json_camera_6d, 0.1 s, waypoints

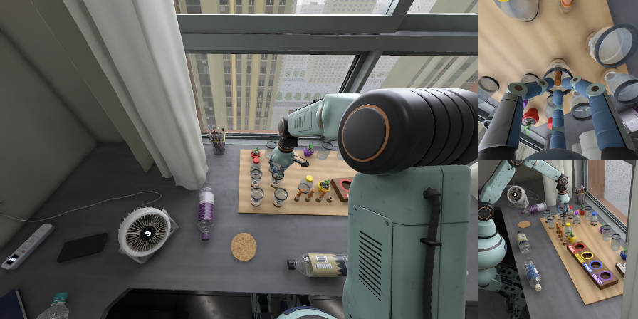R 178 57 723, 1 67 74, -92 29 -26, 14, tips 0 -16 146, 13 7 146, -13 7 146. Base. Camera 691, 0 -67 -74
{"arm": {"position": [0.178, 0.057, 0.723], "rotation": [0.390, 0.683, -0.617, -0.921, 0.293, -0.258], "gripper": 0.014, "thumb": [0.000, -0.016, 0.146], "index": [0.013, 0.007, 0.146], "middle": [-0.013, 0.007, 0.146]}, "base": [0.000, 0.000, 0.000]}

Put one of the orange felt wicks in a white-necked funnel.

{"arm": {"position": [0.180, 0.050, 0.714], "rotation": [0.380, 0.688, -0.619, -0.925, 0.285, -0.251], "gripper": 0.023, "thumb": [0.000, -0.021, 0.146], "index": [0.018, 0.010, 0.146], "middle": [-0.018, 0.010, 0.146]}, "base": [0.000, 0.000, 0.000]}
